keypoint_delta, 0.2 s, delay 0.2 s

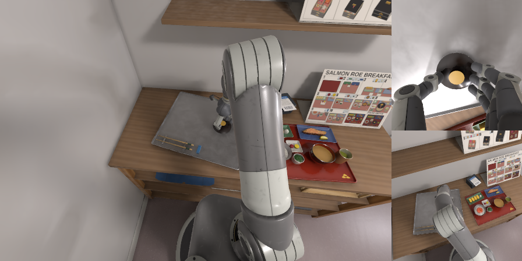R 155 720 562, 0 100 0, 64 0 77, 60, tips 0 -43 175, 30 41 178, 0 40 178, -30 41 178. Base. Camera 766, 0 82 57, 100 0 0

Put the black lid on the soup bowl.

R500500500521500525479500475t500517500i500485500m500485500r500485500 B500500500
